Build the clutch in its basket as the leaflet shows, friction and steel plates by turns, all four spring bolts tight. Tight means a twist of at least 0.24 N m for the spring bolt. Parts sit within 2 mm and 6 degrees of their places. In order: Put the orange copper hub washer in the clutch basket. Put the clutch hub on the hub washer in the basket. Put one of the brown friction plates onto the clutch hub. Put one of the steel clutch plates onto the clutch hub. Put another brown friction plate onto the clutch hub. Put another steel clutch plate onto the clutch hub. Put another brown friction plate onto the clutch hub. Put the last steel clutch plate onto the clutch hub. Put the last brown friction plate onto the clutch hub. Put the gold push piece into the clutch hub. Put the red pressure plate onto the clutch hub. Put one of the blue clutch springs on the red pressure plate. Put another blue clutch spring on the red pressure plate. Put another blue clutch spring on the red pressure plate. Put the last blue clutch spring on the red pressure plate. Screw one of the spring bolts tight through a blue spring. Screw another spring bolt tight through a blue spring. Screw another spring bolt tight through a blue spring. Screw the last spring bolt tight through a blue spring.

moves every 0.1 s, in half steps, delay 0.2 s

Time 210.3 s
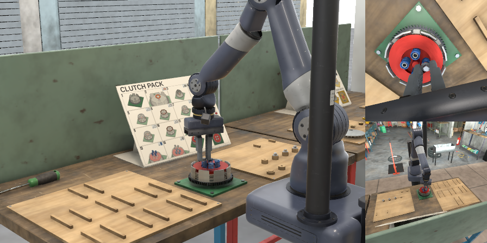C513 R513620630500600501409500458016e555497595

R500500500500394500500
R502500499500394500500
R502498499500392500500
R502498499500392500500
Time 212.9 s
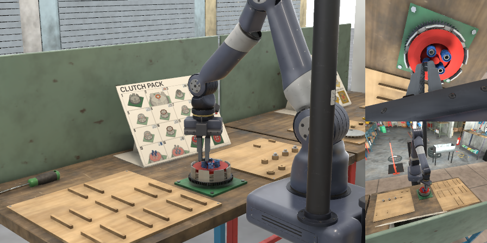C513 R512620630500600501593500463009e555497596

R504522499500610500500
R504524499500612500500
R504524499498610501500
R504526499498610501500
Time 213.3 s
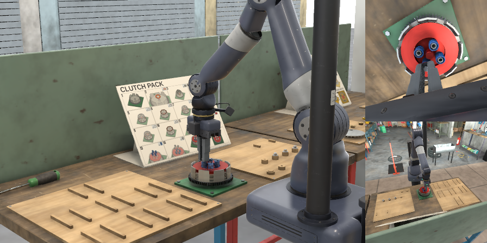C513 R512620630500600502538502408009e555497595

R504526499498612501500
R504526499497610499500
R504528499497610499500
R504528499498612501500
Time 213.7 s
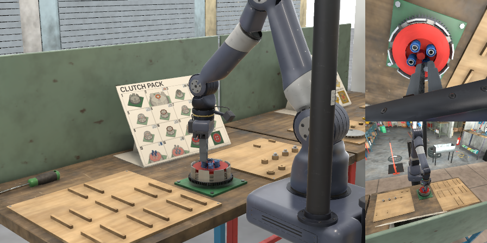C513 R512620630500600501461501408009e555497596

R504528499498612501500
R504530499498612501500
R504530499498612501500
R504532499498610501500
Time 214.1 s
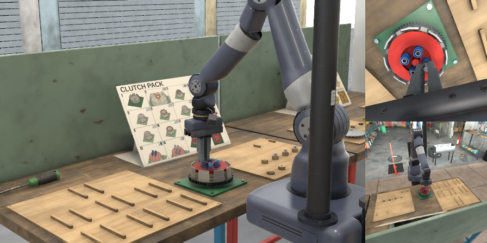C513 R512620630500600501406500465009e555497596

R504532499497612499500
R504532499497610499500
R504532499498598501500
R504532499498582501500
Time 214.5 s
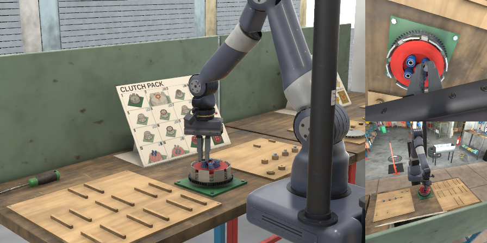C513 R512621630500600501406499534009e555497596

R504532499500568500500
R504532499499556498500
R504528499497534499500
R504524499
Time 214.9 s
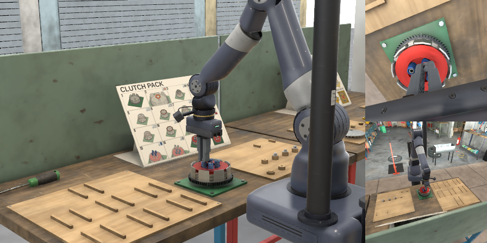C513 R512621630499600502437498578009e555497596

hold
hold
R504512499
R504502499500504500510
R502500499500504500506
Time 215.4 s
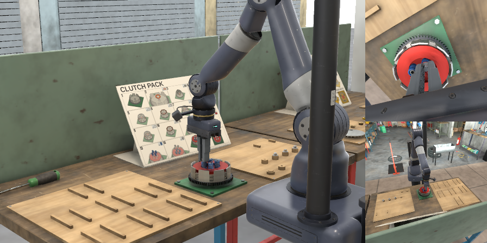C513 R512621630500600501444499583009e555497596

R502500499
R502500499
hold
hold
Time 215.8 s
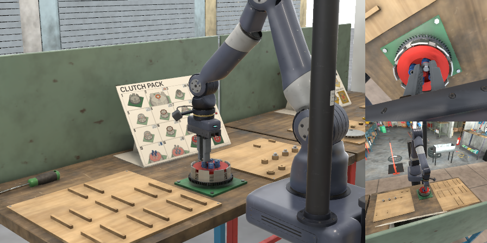C513 R513620630500600501445499583015e555497595

R502498499500454500500
R502498499500408500500
R500498500500390500500
R500498500500390500500
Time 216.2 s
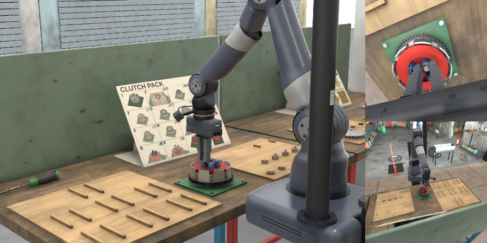C513 R513620630500600501427499569015e555497595

R503498501500388500500
R503496501500394500500
R508484505500430500500
R516474513500464500504
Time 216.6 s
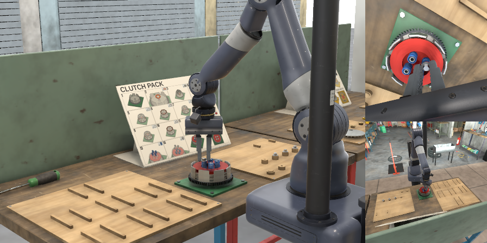C513 R513620630500600501401500484015e556497595

R535476529500474500500
R552486542500468500500
R560492550500464500500
R561496552500462500500
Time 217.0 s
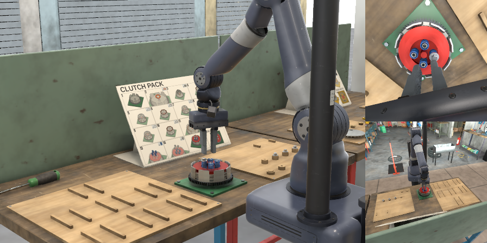C513 R518615634500600501408500462019e560495594

R561498552500462500500
R560498550500462500500
R561498552501462497500
R561500552501462497500
